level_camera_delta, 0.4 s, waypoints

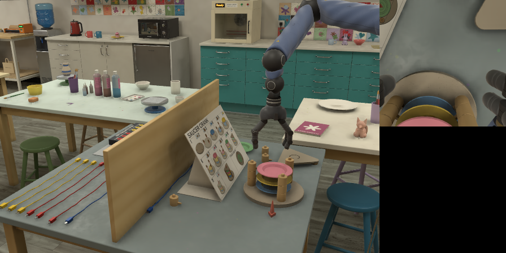R 340 634 1534, 0 100 -1, 100 0 6, 109, tips 0 -69 177, 15 62 178, -15 62 178. Base. Camera 786, -1 34 94, 100 2 0

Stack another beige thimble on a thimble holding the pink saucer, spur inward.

R510519613501496500469t500514500i500480500m500482500 B500500500
